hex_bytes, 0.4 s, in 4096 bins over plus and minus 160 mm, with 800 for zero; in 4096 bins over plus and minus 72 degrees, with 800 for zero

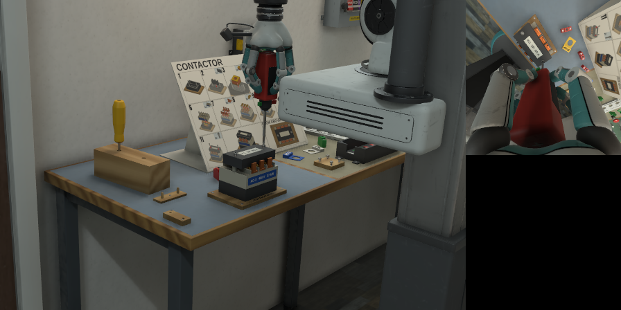R 91 292 1452, 2 100 -1, 67 -1 74, 38, tips 0 -30 146, 25 -7 146, 16 23 146, -13 19 146, -26 -8 146. Base. Camera 548, 1 30 95, 100 -4 0

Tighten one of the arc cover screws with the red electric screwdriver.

7FC804853800800800DAB800800800800800800800800800800800800800800800800800800
